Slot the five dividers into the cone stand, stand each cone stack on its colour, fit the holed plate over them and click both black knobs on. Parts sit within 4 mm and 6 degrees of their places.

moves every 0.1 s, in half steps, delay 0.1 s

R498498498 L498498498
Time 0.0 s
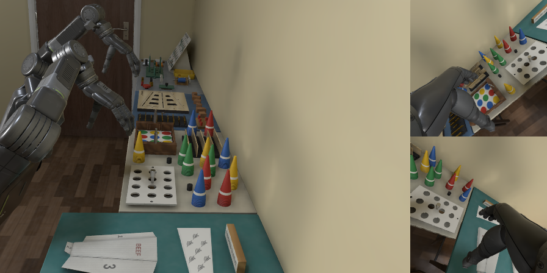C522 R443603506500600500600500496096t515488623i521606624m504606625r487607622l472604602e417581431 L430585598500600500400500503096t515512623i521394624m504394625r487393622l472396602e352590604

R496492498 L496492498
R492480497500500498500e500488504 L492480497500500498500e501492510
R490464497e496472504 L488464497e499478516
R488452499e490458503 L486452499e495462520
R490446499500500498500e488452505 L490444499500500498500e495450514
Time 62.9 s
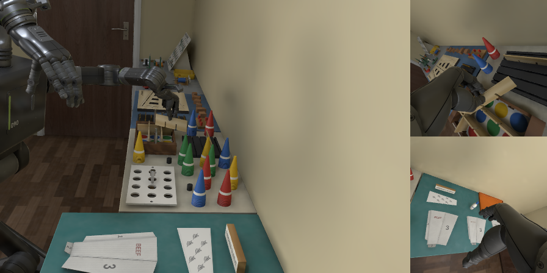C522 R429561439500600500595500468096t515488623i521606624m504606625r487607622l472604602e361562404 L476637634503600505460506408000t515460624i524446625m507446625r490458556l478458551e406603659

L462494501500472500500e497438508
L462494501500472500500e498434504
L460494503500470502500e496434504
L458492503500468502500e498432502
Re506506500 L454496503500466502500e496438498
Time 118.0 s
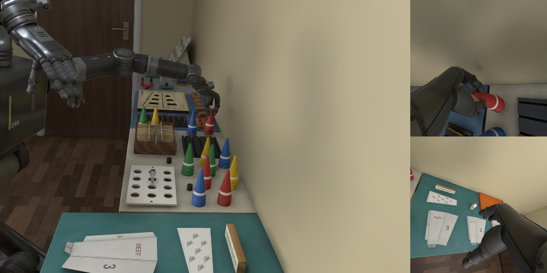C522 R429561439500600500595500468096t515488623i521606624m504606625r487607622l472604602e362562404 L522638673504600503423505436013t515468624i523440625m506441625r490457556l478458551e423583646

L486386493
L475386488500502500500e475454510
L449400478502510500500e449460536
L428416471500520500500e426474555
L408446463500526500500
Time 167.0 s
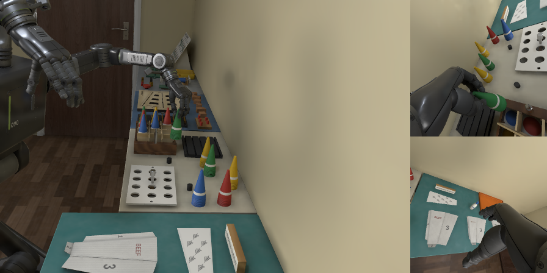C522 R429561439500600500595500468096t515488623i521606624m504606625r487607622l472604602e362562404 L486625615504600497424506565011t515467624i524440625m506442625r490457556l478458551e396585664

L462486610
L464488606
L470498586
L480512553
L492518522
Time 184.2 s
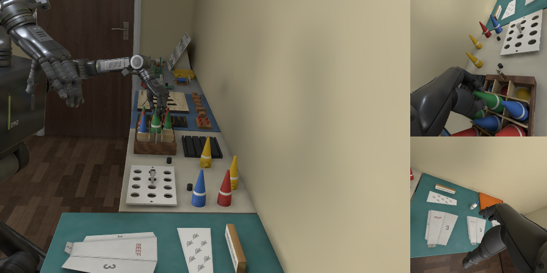C522 R429561439500600500595500468096t515488623i521606624m504606625r487607622l472604602e362562404 L463634629509599495424510564011t515467624i523440626m506442626r490457557l478458551e369605670

L500532498
L500520500
L500512500t501494499i500504499m500503499
Lt500498500i500501500m500501500
Lt500501500i500499500m500499500
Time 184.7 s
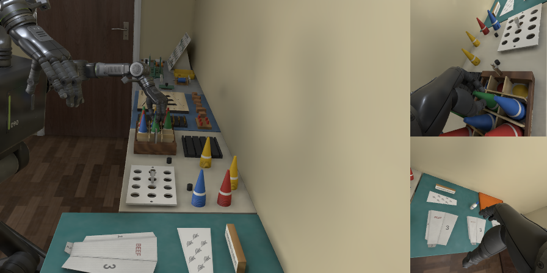C522 R429561439500600500595500468096t515488623i521606624m504606625r487607622l472604602e362562404 L463640629509600495424510565012t515468624i523440626m506442626r490457557l478458551e368605670

Li499498500m500499500
Lt500502500m500498500
Lt500502500i500498500m500497500
Lt500506500i500495500m500492500r500501501l500501501
Lt500505500r500502504l500502504
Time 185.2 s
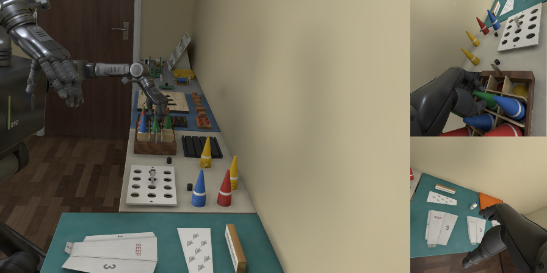C522 R429561439500600500595500468096t515488623i521606624m504606625r487607622l472604602e362562404 L463640629509600495424510565017t514470625i523437626m506438626r490457557l478458551e368605670

Lt501503500m500495500r500501504l500501503
Lm500499499l501501505
L500496498r500501505l501501504
L500478498i501500500r500501505l501501504
L500454498l500500502
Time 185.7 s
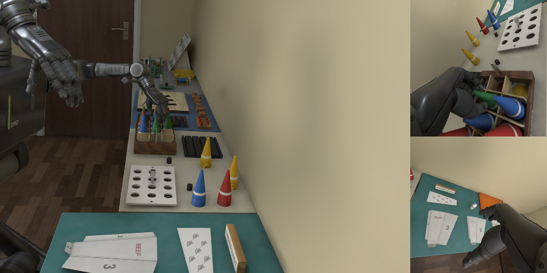C522 R429561439500600500595500468096t515488623i521606624m504606625r487607622l472604602e362562404 L463640629509600495424510565026t515474624i523433626m506433625r490459562l479461557e368605670

L506430494r500500502l500500502
L517422487l500500501
L540436469
L564460452
L578488441500500502500
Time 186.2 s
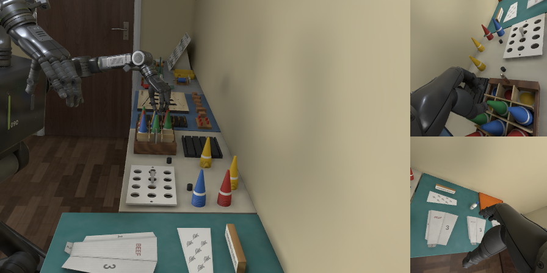C522 R429561439500600500595500468096t515488623i521606624m504606625r487607622l472604602e362562404 L466626627509599495424510565026t515474624i524433626m506433625r490460566l479461560e375599670

L585506436502500502500
L587516434502500502500
L587518434e593438459
L587518436500498502500e592440450
L589516438
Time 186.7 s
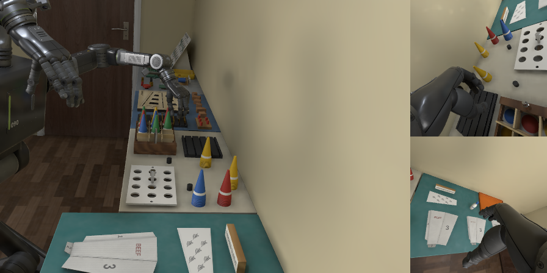C522 R429561439500600500595500468096t515488623i521606624m504606625r487607622l472604602e362562404 L487627612506600496424507565026t515474624i524433626m506433625r490460566l479461560e397583664

L587516438
L585516438500500500500
L583516438
L576516443502500500500e575496427
L561512456502500500500e561496436
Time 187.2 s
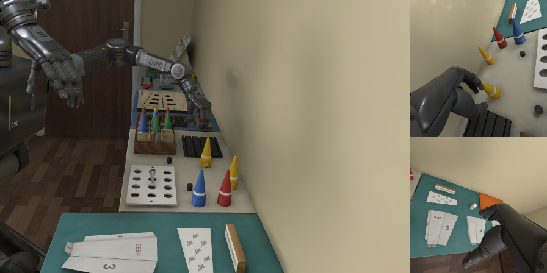C522 R429561439500600500595500468096t515488623i521606624m504606625r487607622l472604602e362562404 L508631596504600496424506564026t515474624i524433626m506433625r490460566l479461560e419576648

L544506469
L521502483
hold
hold
hold
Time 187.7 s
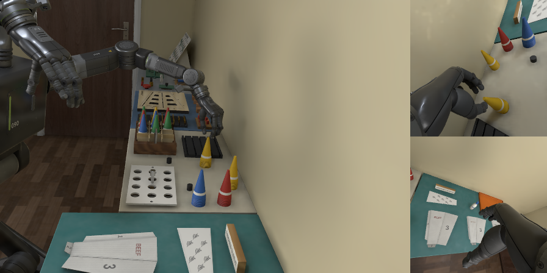C522 R429561439500600500595500468096t515488623i521606624m504606625r487607622l472604602e362562404 L518633589504600497424505565026t515474624i524433626m506433625r490460566l479461560e428576638

L500498502
hold
hold
L498518500
L498540502
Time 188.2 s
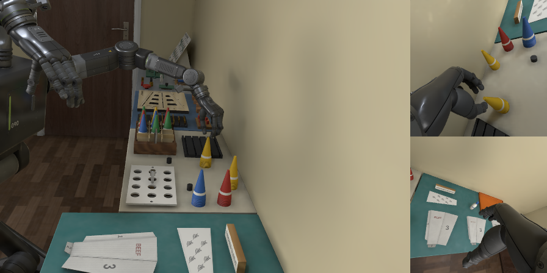C522 R429561439500600500595500468096t515488623i521606624m504606625r487607622l472604602e362562404 L519634589504600497424505564026t515474624i524433626m506433625r490460566l479461560e429576638

L498552502
L498546502
L498528500
hold
hold
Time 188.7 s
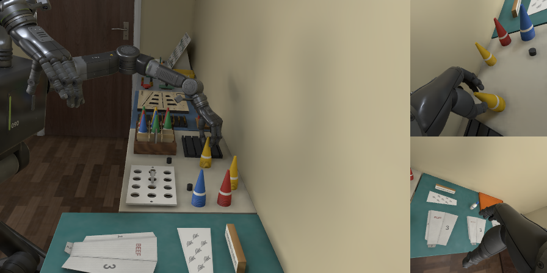C522 R429561439500600500595500468096t515488623i521606624m504606625r487607622l472604602e362562404 L519644590504600497424505565026t515474624i524433626m506433625r490460566l479461560e430581638

L496498500t500497500i500505500m501502500
Lt500494500i500507500m501505500
L498498502i500507499
Lt500495500i500507499m500505500
Lt500495500i500506500m500505500
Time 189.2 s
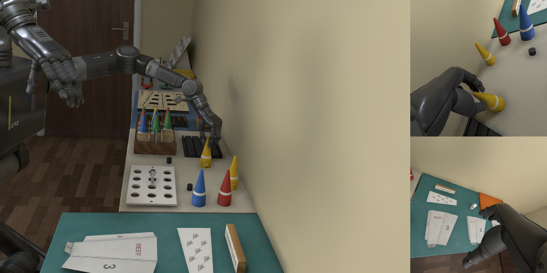C522 R429561439500600500595500468096t515488623i521606624m504606625r487607622l472604602e362562404 L518644589504600497424505565016t515469625i524440626m507437625r490460566l479461560e429581638

Lt500500499i499500500m500505500
Lt500498500i499501500m500501500
Lt500493498i499503499m499501499
Lt501488497i499506498m499502498r500500497l501500498
hold
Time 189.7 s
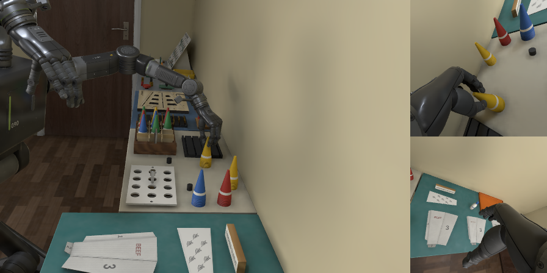C522 R429561439500600500595500468096t515488623i521606624m504606625r487607622l472604602e362562404 L518644590504600497424505565013t515469625i524441626m506440625r490460566l479461560e429581638

Li499506498m500504498r500500497l501500497
Lr500500497l501500497
Lr500500497
Lr500500497l500500498
Lr500500497l500500498
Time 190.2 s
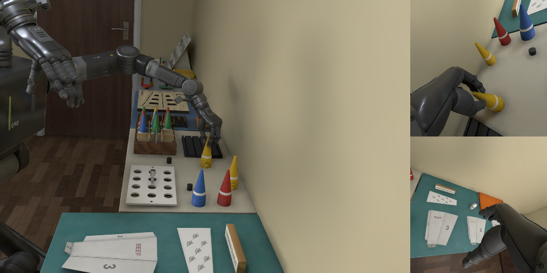C522 R429561439500600500595500468096t515488623i521606624m504606625r487607622l472604602e362562404 L518644590504600497424505565012t515468624i524442626m506440625r491460560l479461554e429581638

Lt501490497l500500498
Li499506498m500505498r500499497l500499498
Lt502489497l500499498
hold
Li498507498r499499499l500499499
L496498502
hold
Lt502488497r500498499l500499499
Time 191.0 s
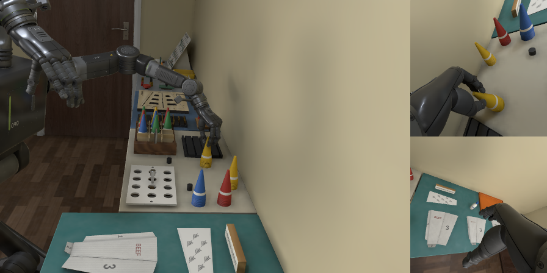C522 R429561439500600500595500468096t515488623i521606624m504606625r487607622l472604602e362562404 L518644590504600497424505565011t515468624i524442626m506440625r490459557l478459551e429581638

hold
L498486500
L498464500
L490434503e492470505
L477412506e477460516
L457402515e462454529
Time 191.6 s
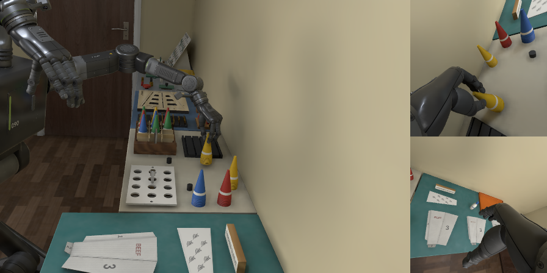C522 R429561439500600500595500468096t515488623i521606624m504606625r487607622l472604602e362562404 L518638590504600497424505565011t515468625i524442626m506440625r490457556l478458551e428578639

L438410522
L418428530
L405442535
L395458539
L389468538
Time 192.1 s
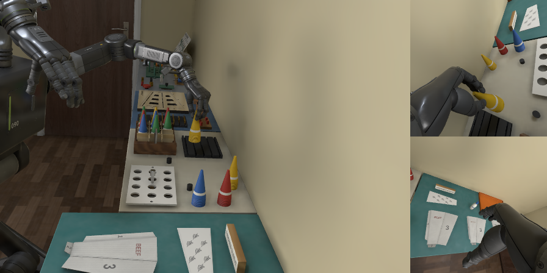C522 R429561439500600500595500468096t515488623i521606624m504606625r487607622l472604602e362562404 L500618596505600497424506564011t515468625i524442626m506440625r490457556l478458551e410572654

L389470538
L389472540
L389474540
L389476540
L393488538
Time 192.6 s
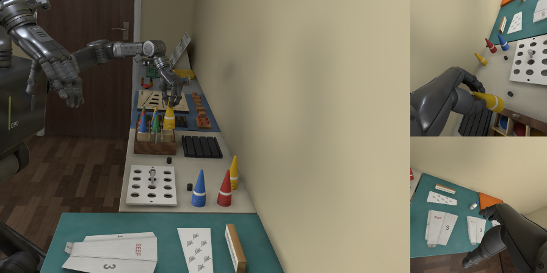C522 R429561439500600500595500468096t515488623i521606624m504606625r487607622l472604602e362562404 L472611606505600497424506564011t515468625i524442626m506440625r490457556l478458551e389586667

L397510537
L414538530
L440560522
L467568512
L486560505e470536498
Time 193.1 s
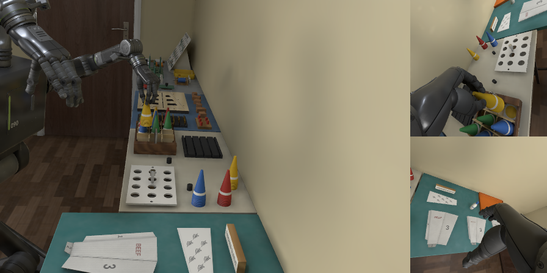C522 R429561439500600500595500468096t515488623i521606624m504606625r487607622l472604602e362562404 L452618613505600497424506564011t515468625i524442626m506440625r490457556l478458551e372603670

L494542502
L498520500
hold
hold
hold
